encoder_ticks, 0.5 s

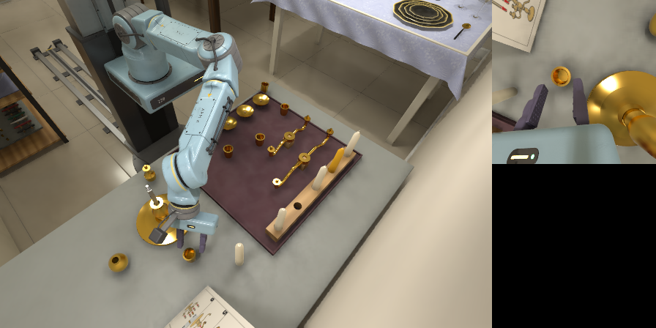R joints -8 80 -74 74 -86 -54 6, 694 -335 52, 28 -45 -85, -84 -54 1, 42. Torso joints 480. Camera 942 -390 684, -39 42 -82, 72 70 2
1957,2956,1203,2891,1068,1435,2117,42,480

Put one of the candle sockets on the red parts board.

1989,2991,1214,2832,1064,1447,2144,33,480
